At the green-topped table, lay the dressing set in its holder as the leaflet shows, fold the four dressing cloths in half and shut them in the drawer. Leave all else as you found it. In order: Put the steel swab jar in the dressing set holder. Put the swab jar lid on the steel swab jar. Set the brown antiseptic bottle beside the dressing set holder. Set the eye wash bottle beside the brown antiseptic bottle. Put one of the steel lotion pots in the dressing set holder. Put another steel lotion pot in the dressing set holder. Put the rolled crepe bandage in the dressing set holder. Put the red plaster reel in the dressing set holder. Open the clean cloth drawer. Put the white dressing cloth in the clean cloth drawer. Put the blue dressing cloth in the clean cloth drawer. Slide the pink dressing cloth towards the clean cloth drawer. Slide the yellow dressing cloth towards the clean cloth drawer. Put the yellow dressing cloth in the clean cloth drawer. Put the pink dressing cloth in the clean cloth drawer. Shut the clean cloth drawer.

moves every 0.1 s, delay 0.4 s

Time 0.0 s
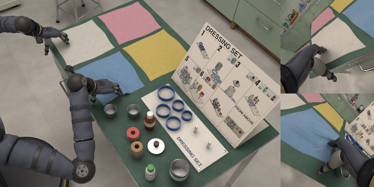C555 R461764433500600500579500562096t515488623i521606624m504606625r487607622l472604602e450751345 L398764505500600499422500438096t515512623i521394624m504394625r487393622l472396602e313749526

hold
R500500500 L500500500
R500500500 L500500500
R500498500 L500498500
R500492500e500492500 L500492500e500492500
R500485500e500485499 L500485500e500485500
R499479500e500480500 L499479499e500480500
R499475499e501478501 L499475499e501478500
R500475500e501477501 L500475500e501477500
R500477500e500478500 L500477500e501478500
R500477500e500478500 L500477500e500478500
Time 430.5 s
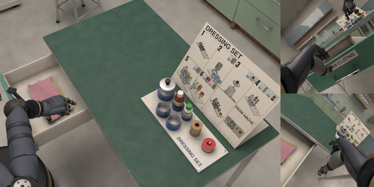C555 R424748402514598511577482561072t515488623i515606624m507543574r490541566l479539560e425692305 L342771428558575533435567463031t515476623i521430625m504429625r488427622l473425609e267744478

L503519495499498502500
L505517497
L506516498499499502500
L506515499
L506513501499499501500
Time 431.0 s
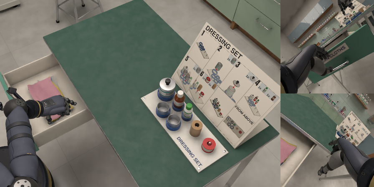C555 R424748402514598511577482561072t515488623i515606624m507543574r490541566l479539560e425693305 L341782422554576534435564459036t515479624i521428625m504428625r488427622l473425609e265750468

L506511503
L507510504
L507509504
L506509504
L504508503
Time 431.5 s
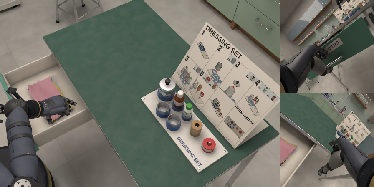C555 R424748402514598511577482561072t515488623i515606624m507543574r490541566l479539560e425693305 L344791422552578534435562457036t515479624i521428625m504428625r488427622l473425609e267752465

L503506502
L502503501
L501501501
hold
hold
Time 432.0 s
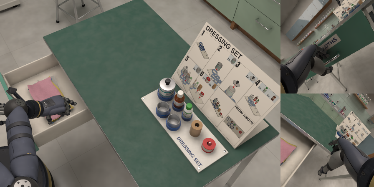C555 R424748402514598511577482561072t515488623i515606624m507543574r490541566l479539560e425693305 L348796424551579534435562456036t515479624i521428625m504428625r488427622l473425609e269752465

hold
Lt500495500i500504500m500505500r500505500l500505500
hold
Li500504500m500505500r500505500l500505500
Lt500496500i500504500m500505500r500505500l500505500
Lt500496500i500504500m500505500r500505500l500505500
Lt500496500i500504500m500505500r500505500l500505500
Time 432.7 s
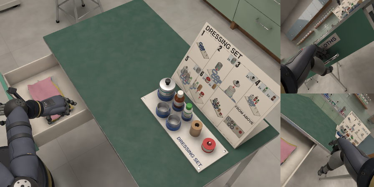C555 R424748402514598511577482561072t515488623i515606624m507543574r490541566l479539560e425693305 L348797424551579534435562456035t515478624i521428625m504429625r488428622l473426609e269752465

Lt500496500i500505500m500505500r500505500l500505500
Lt500496500i500504500m500505500r500505500l500505500
Lt500496500i500505500m500505500r500505500l500505500
Lt500496500i500505500m499500500r500505500l500505500
Lt500496500i500505500m500499500r500501500l500505500
